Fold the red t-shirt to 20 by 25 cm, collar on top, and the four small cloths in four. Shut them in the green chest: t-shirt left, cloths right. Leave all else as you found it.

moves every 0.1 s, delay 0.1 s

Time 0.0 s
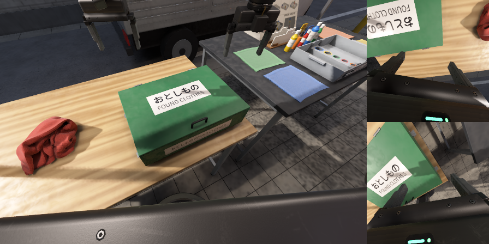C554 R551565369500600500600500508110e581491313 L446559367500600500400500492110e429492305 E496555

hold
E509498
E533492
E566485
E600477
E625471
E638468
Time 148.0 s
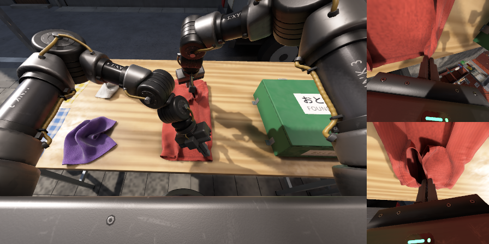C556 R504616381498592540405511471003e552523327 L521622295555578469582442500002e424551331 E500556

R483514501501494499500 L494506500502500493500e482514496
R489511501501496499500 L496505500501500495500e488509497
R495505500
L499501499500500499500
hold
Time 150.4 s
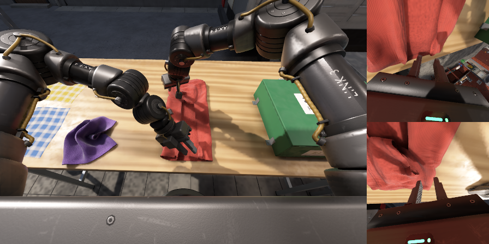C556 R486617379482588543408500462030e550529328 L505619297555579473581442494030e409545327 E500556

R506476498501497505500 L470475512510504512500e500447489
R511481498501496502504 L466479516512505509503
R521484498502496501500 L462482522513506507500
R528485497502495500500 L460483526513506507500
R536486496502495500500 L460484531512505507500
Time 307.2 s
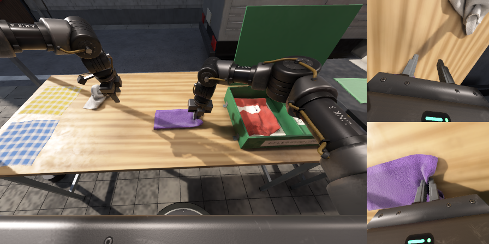C552 R516643366491599510599509505008e573557330 L420612375491596525489474596048e389524314 E500552

R497487500502498500500
R495482499502497500500
R493479499502497499500
R490479500502497499500
R487480499503497500500
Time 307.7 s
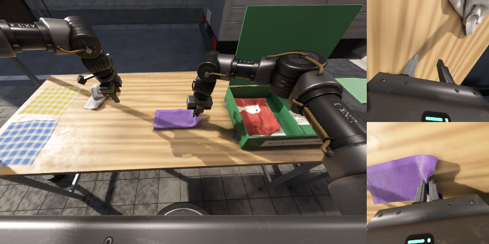C552 R514636366490599512599509508008e572553330 L420612375491596525489474596048e389524314 E500552

R485480499503498500500
R482481499503498500500
R480483499502498500500
R478488499503498499500
R477493499503498499500
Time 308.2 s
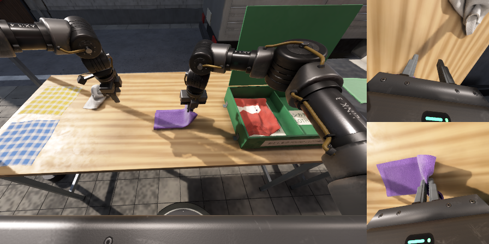C552 R506626365490598517599508513008e567547331 L420612375491596525489474596048e389524314 E500552

R477497499503498499500
R477498499502499500500e477497499
R476500499502500500500e476496498
R475500499503500500500
R475501498503500499500
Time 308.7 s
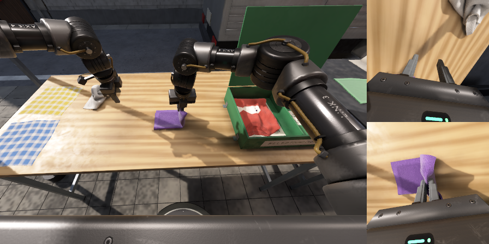C552 R494625365491597521599506515007e555545330 L420612375491596525489474596048e389525314 E500552

R477501499503500499500
R479505499502501499500
R481509499501502500500
R482512499501502500500
R485513499
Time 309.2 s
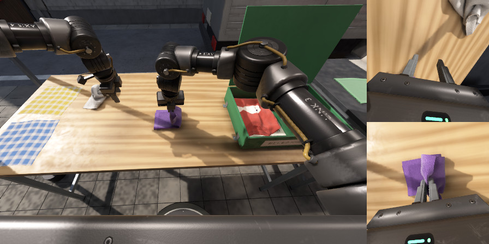C552 R483626364493597524599504513008e543546328 L420612375491596525489474596048e389524314 E500552

R488511499501501500500
R493508500
R496504499
hold
hold
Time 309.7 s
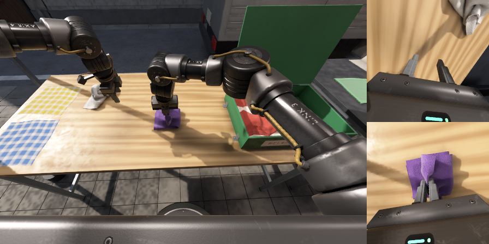C552 R477631364493596526599504511008e537550327 L420612375491596525489474596048e389524314 E500552

hold
R498501500
R496502500
R493503500500501499500
R491505499
